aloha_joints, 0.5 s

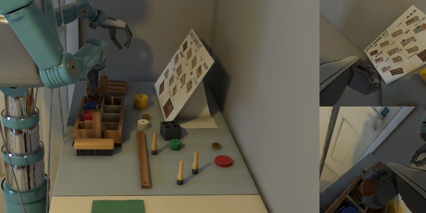R joints 26 -4 -73 82 35 -57 -21, 240 175 97, 0 0 -100, -1 100 0, 48, tips 15 15 124, 24 78 125, 6 78 125. L joints -24 9 17 134 6 -57 12, 352 367 214, 28 9 -95, -91 -28 -30, 12, tips 15 -33 125, 24 -61 126, 6 -60 125. Torso joints 456. Base. Camera 325 -1510 800, 9 91 -41, 100 -8 5
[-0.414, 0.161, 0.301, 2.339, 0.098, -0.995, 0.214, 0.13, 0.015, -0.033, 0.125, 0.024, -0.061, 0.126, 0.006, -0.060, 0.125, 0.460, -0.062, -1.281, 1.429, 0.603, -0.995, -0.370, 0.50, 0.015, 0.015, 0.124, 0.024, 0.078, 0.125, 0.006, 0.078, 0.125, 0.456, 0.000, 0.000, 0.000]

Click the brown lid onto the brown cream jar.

[-0.414, 0.160, 0.300, 2.338, 0.098, -0.993, 0.214, 0.13, 0.014, -0.033, 0.125, 0.024, -0.060, 0.126, 0.006, -0.060, 0.125, 0.468, -0.054, -1.299, 1.407, 0.619, -0.959, -0.374, 0.35, 0.017, 0.042, 0.119, 0.023, 0.065, 0.123, 0.006, 0.065, 0.122, 0.457, 0.000, 0.000, 0.000]
